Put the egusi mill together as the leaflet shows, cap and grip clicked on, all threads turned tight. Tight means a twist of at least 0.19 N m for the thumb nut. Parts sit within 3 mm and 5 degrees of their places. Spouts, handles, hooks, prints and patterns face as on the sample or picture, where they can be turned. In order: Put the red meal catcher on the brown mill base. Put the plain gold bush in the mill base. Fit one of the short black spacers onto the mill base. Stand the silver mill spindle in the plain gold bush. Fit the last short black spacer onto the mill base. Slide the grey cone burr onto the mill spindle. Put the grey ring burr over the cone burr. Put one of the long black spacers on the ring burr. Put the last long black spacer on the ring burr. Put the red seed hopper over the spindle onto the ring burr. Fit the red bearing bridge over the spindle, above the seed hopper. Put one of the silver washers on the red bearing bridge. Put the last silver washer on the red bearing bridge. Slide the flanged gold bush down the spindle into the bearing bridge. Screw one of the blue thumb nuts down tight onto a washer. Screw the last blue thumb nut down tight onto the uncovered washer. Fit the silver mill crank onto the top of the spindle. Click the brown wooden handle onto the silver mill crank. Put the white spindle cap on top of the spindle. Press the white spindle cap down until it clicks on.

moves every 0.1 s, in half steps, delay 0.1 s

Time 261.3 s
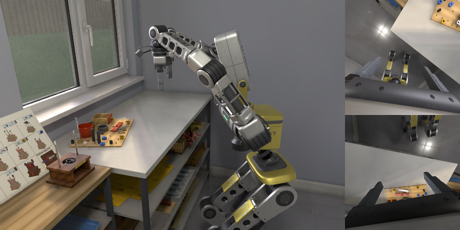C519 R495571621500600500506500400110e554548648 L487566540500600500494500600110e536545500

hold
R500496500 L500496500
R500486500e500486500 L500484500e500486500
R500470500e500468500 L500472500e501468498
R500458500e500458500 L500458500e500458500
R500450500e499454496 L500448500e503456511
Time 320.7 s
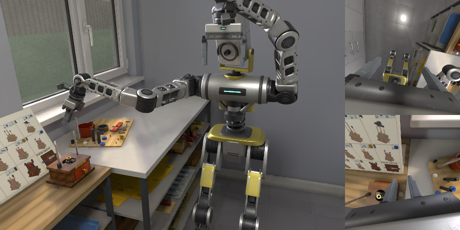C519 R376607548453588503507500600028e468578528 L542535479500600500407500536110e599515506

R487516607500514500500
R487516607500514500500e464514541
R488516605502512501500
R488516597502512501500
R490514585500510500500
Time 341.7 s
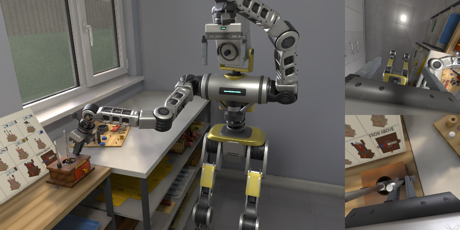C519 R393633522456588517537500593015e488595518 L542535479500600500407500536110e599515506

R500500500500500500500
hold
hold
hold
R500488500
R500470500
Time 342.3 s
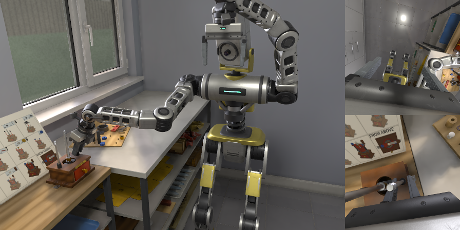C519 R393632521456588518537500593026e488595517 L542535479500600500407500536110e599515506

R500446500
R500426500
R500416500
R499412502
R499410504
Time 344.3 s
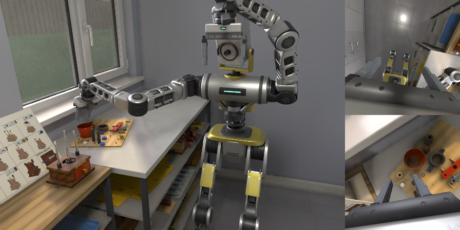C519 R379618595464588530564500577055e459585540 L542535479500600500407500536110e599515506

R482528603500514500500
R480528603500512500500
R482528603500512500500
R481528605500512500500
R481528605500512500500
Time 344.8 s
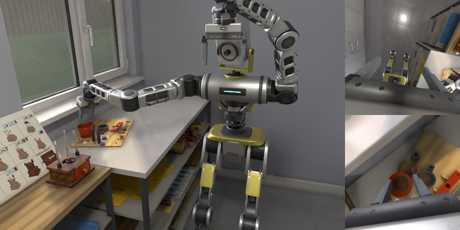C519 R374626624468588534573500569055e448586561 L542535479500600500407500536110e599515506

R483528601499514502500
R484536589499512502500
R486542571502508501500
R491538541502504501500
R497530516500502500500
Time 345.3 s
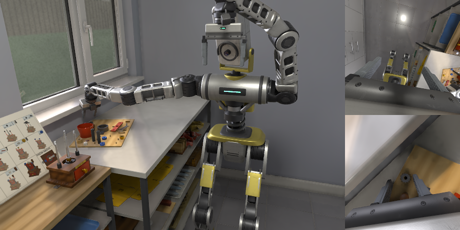C519 R370636645471588537579500562055e445587583 L542535479500600500407500536110e599515506

R499516502
R500506500
hold
hold
hold
hold
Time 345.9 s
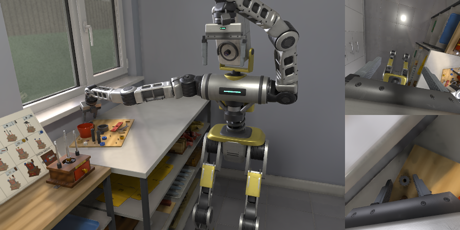C519 R370638645471588537579500562055e446588584 L542535479500600500407500536110e599515506

hold
R502508501
R503518503
R501530503
R501536503
R501530503502502501500
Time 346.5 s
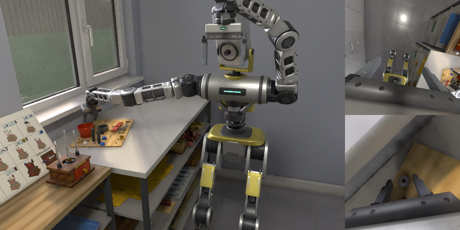C519 R371643646471588537579500562055e446589584 L542535479500600500407500536110e599515506

R500520500
hold
R500502500
hold
R500500500500500500460
R500500500500500500460
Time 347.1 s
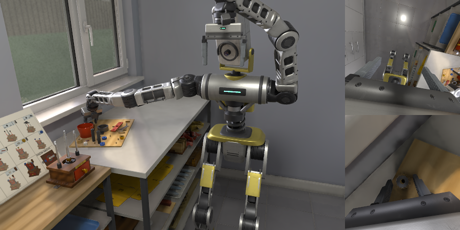C519 R371647646471588538579500561055e446591585 L542535479500600500407500536110e599515506

R500500500500500500460
R500500500498500499475
hold
R500500500500500500500
hold
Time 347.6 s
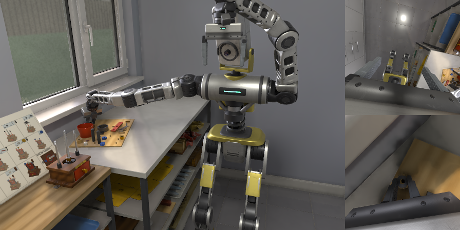C519 R371647646471588537579500561026e446591585 L542535479500600500407500536110e599515506

hold
R500488500
R500470500
R501442496
R504422487500498500500e496478474
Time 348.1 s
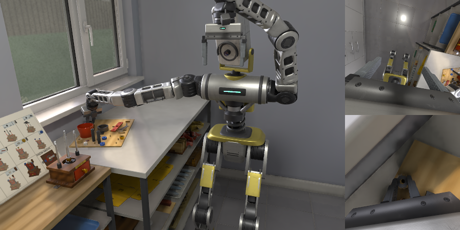C519 R371644646471588537579500561026e446590585 L542535479500600500407500536110e599515506

R508420463500496500500e502484448
R512426437500492500500
R515444412500490500500
R519462401500488500500
R520472397500488500500
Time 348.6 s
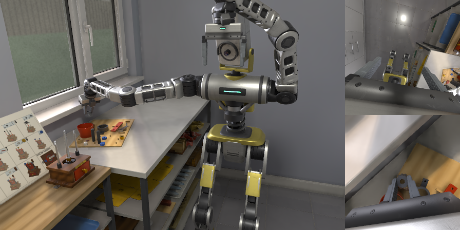C519 R374624630469588535575500566026e448585564 L542535479500600500407500536110e599515506

R520476397500488500500
R520476395501488498500
R520474395501488498500
R518474397500488500500e540502433
R520474397500488500500e540504439
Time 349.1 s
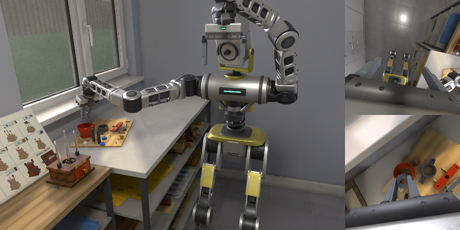C519 R379616601465588531567500574026e457584542 L542535479500600500407500536110e599515506

R520474397500488500500
R520474397500486500500
R520474397501486498500
R519474395500488500500
R519472395500488500500
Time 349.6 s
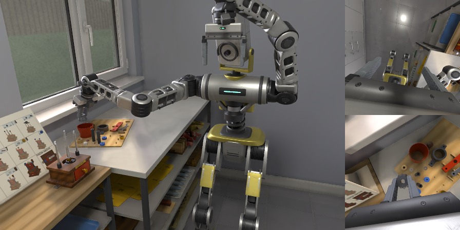C519 R384609573461588527557500582026e469583528 L542535479500600500407500536110e599515506

R520472397500488500500
R520474397500488500500
R520474395500488500500
R519472395500488500500
R518472397498488499500
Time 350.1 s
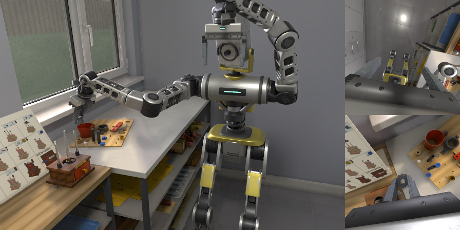C519 R389603547459588523548500587026e478580521 L542535479500600500407500536110e599515506

R520472397498488499500
R519474399500486500500
R520476404500488500500
R516476415500490500500
R511482438500492500500
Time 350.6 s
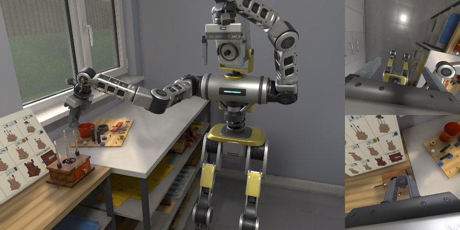C519 R394596519457588518538500592026e485575516 L542535479500600500407500536110e599515506

R507490464
R503496484
hold
hold
R499498502500498500500
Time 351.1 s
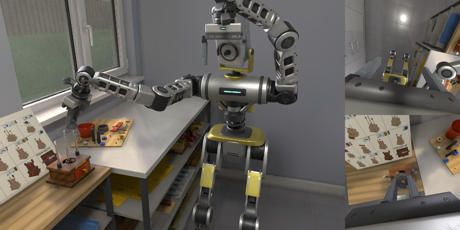C519 R396593510456588517535500594026e485573516 L542535479500600500407500536110e599515506

hold
hold
hold
R490500497
R478504495499502502500
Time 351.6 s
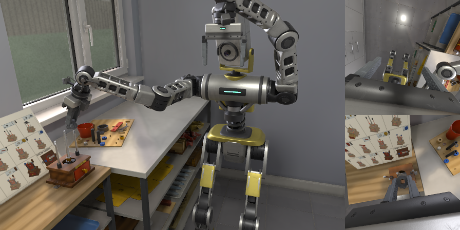C519 R395593510456588516534500594026e484572517 L542535479500600500407500536110e599515506

R464508495
R458514493499502502500
R472518495
R490520499
R500514500
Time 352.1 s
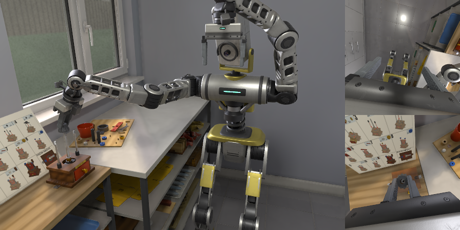C519 R388597509455588517536500593026e477571521 L542535479500600500407500536110e599515506

hold
hold
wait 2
R503498499
R503502499
R502506501
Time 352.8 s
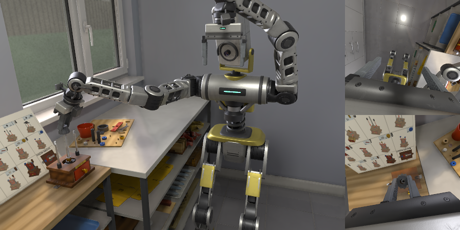C519 R388599508455588517535500593026e478573520 L542535479500600500407500536110e599515506

R500508500
hold
hold
hold
R499506502
R499514502
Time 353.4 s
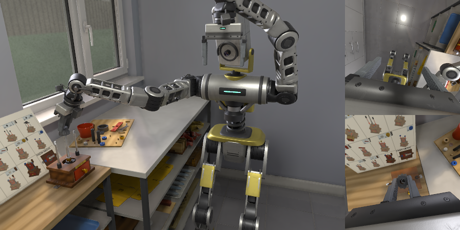C519 R388600508455588517535500593026e478574520 L542535479500600500407500536110e599515506

R500516500
R501512498
R502506501
R502502501
R500500500
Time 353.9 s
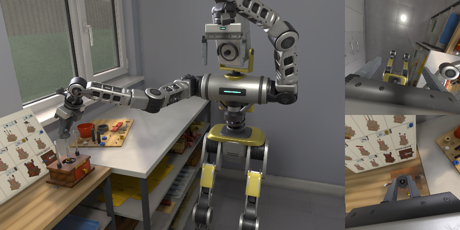C519 R388603509455588517535500594026e479576520 L542535479500600500407500536110e599515506

hold
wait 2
R500506500
R500518500
R500538500
R500550500
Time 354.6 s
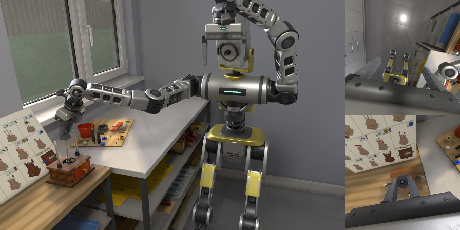C519 R388607509455588517535500593026e479578520 L542535479500600500407500536110e599515506

R503552499
R503544499
R500532500
R500518500
hold
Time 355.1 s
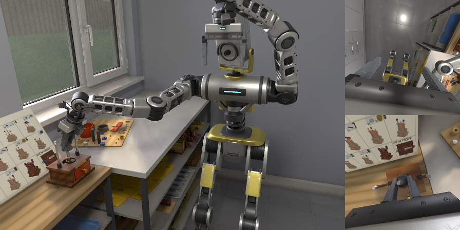C519 R388618508455588517535500594026e480584519 L542535479500600500407500536110e599515506

hold
R500498500
hold
hold
R500506500
R500516500
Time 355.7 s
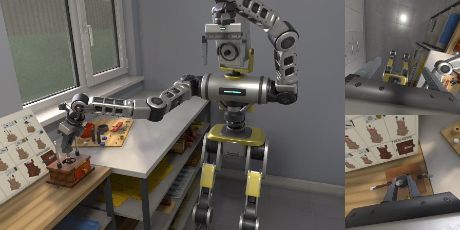C519 R388619508455588517535500594026e481585519 L542535479500600500407500536110e599515506

R500526500
R500530500
R500524500
R500514500
R503506499
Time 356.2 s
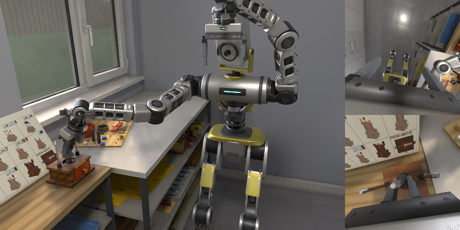C519 R388625509455588517536500593026e481588520 L542535479500600500407500536110e599515506

hold
R500502500
hold
R500502500500500500519
hold
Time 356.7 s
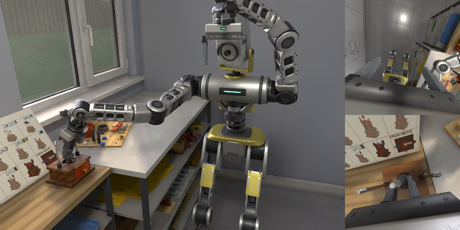C519 R388626508455588517535500593029e481588520 L542535479500600500407500536110e599515506

hold
hold
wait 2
R500488500
R500470500
R499444502
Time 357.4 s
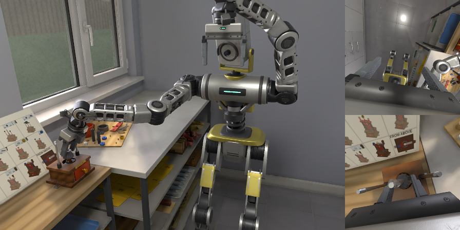C519 R388624508455588517535500594045e481587519 L542535479500600500407500536110e599515506

R499424502
R500414500
R500412500500500500529
R500412508500498500500
R501420523500496500500e490464505
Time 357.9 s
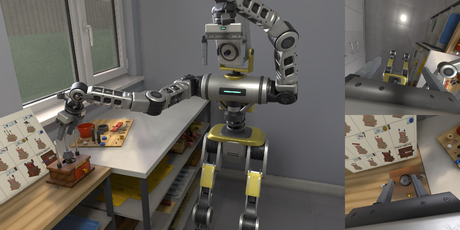C519 R388603509455588517535500594073e479574520 L542535479500600500407500536110e599515506

R500458559501494503500
R501502590501490503500
R505526604501488503500
R505530604501490503500
R505530604501490503500
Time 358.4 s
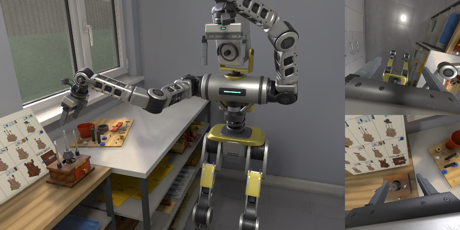C519 R388597526452587513528501596074e482577518 L542535479500600500407500536110e599515506

R504528606501488503500
R504528606501488504500
R502530606501488504500
R502530606501490503500
R502528606501490503500e464516527
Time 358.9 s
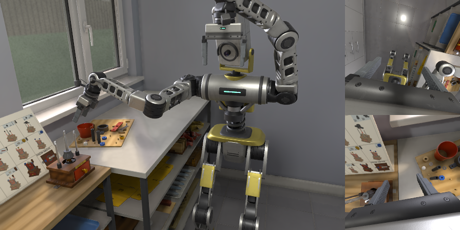C519 R390605555448585508518501598074e479582520 L542535479500600500407500536110e599515506

R505528604501488503500
R505530604501488503500
R503530604501488503500
R503528604501488503500
R505528604501488503500
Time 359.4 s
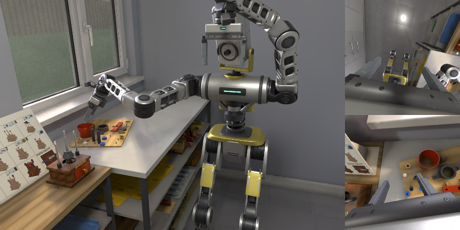C519 R391614587445584503506501600074e464585533 L542535479500600500407500536110e599515506

R505528604501488503500
R503528604501490504500
R503530604501490504500
R504534600501488503500
R504542594501490503500
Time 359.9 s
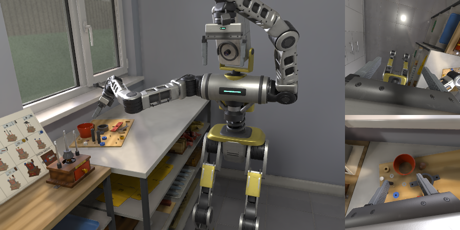C519 R392622615442582497495500600074e451586554 L542535479500600500407500536110e599515506

R504558573501492503500
R502568547
R502556521500498500500
R502536507
R501518503
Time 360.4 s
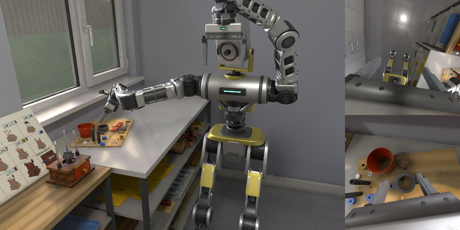C519 R392637629442581494490500599074e448588565 L542535479500600500407500536110e599515506

R500506500
hold
hold
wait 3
R500508500
R500520500
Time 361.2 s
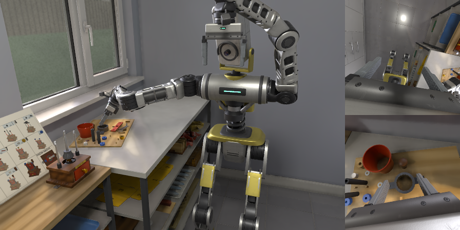C519 R392638630442581494490500599074e448588565 L542535479500600500407500536110e599515506

R499530502
R501536503499500502500
R502530501
R500520500e502512501
R500510500
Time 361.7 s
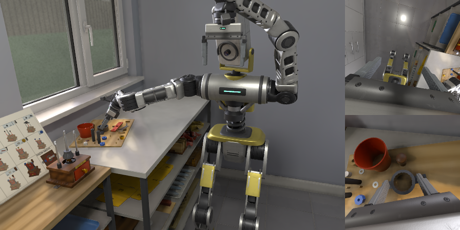C519 R393646630441580494490500599074e448590566 L542535479500600500407500536110e599515506

hold
hold
R500500500500500500460
R500500500500500500460
R500500500500500500460
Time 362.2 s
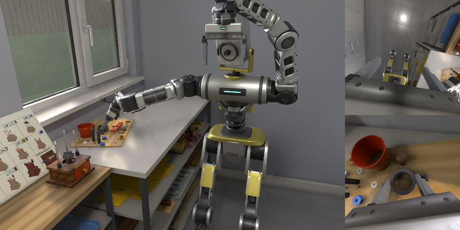C519 R393647630441581494490500599064e448591566 L542535479500600500407500536110e599515506

R500500500500500500490
R500500500500500500490
R500500500500500500490
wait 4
R500488500
R500472500
R501444498
R500418492500502500500
R500406479
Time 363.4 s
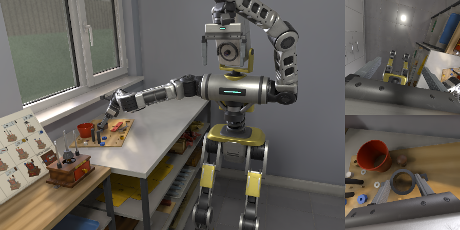C519 R393639630441581494490500599064e448589564 L542535479500600500407500536110e599515506

R502406461500504500500
R500418439500506500500
R500432420499508502500
R502450408499508502500
R503464403500510500500
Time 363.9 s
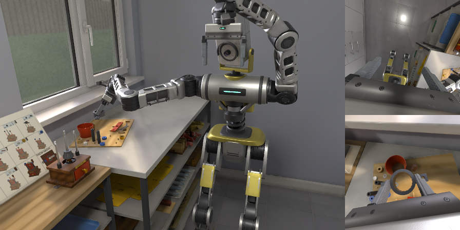C519 R393618617441581497495500600064e452585552 L542535479500600500407500536110e599515506

R502472400500510500500
R503472398500510500500
R503472398500510500500
R503472398500510500500
R503472398500510500500e558504449
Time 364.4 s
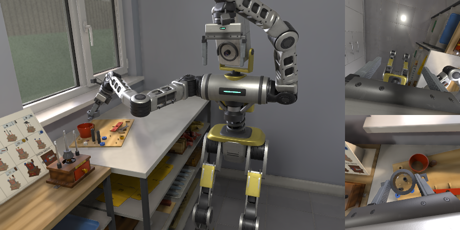C519 R394610589441581503505500600064e466584531 L542535479500600500407500536110e599515506

R503470398500510500500
R503472398500510500500
R503472398499510502500
R503472398499510502500
R502470400498510499500
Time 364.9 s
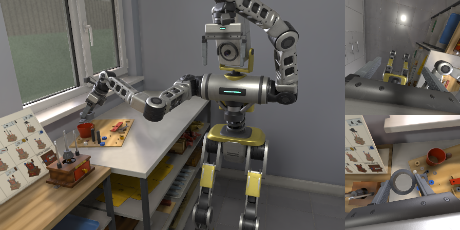C519 R394603561442581509514499599064e482585519 L542535479500600500407500536110e599515506

R503470398498510499500
R503472398499510502500
R503472398499510502500
R503470398500510500500
R505470399500510500500
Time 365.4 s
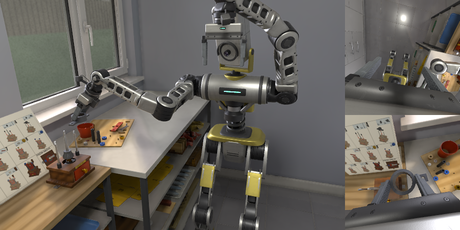C519 R395595533443581514524500597064e490582514 L542535479500600500407500536110e599515506

R504474401498510499500
R503486411497508501500
R503500425499508502500
R502514453
R500520481
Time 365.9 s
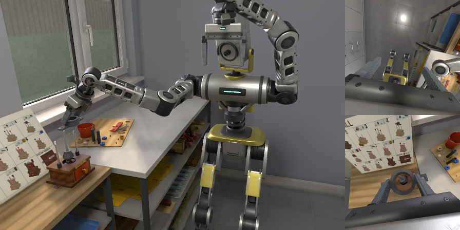C519 R396591506444581520533499594064e489577514 L542535479500600500407500536110e599515506

R499514497498500499500
R500504500
hold
hold
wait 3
R490500505
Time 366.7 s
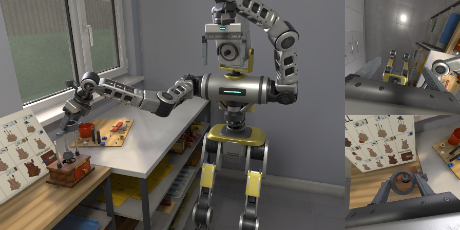C519 R396594505445581519533500594064e489578514 L542535479500600500407500536110e599515506

R478502510500502500500
R466510514
R464520514
R476532509502500501500
R492538504
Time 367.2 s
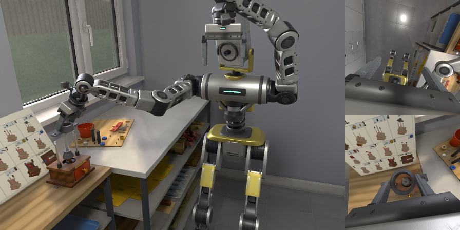C519 R389597508445581520534500594064e484578517 L542535479500600500407500536110e599515506

R502532501
R503520499
R503508499
hold
R500498500
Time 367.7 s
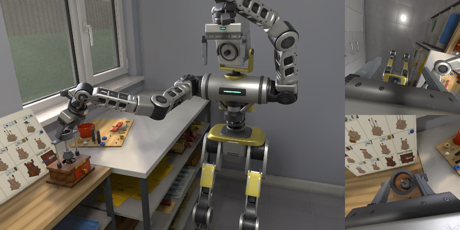C519 R388605508445581521534499594064e484582517 L542535479500600500407500536110e599515506

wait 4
R502496501
hold
R502496501
hold
hold
R500500500
R500502500
R500504500
R500506500
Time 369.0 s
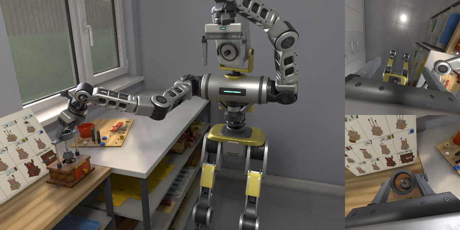C519 R388605509445581521534499594064e484582517 L542535479500600500407500536110e599515506

hold
hold
hold
R502510501
R502526501
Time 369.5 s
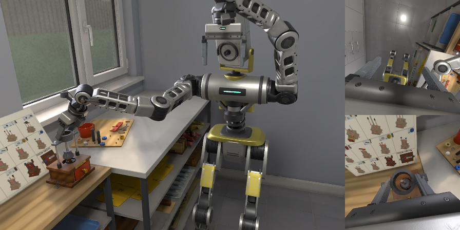C519 R388606509445581521534499594064e484583517 L542535479500600500407500536110e599515506

R500550500
R500568500
R500570500
R502558501
R502540501
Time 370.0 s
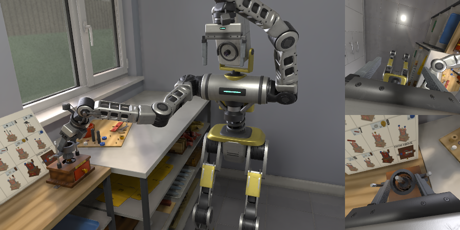C519 R388622509445581521534499594064e486592518 L542535479500600500407500536110e599515506

R502524501
hold
R500500500
R500500500
hold
R500502500500500500510
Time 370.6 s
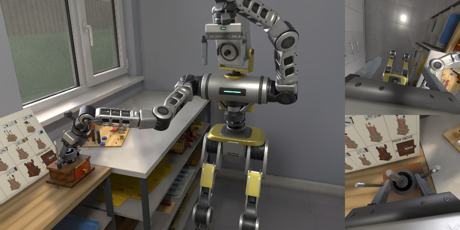C519 R388626509445581520534500594064e486594518 L542535479500600500407500536110e599515506

hold
hold
hold
hold
hold
R500486500
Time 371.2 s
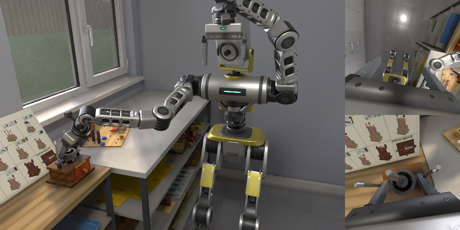C519 R388627509445581520534500594074e486594518 L542535479500600500407500536110e599515506

R500470500
R500446500
R500426500
R500416500
R502414501
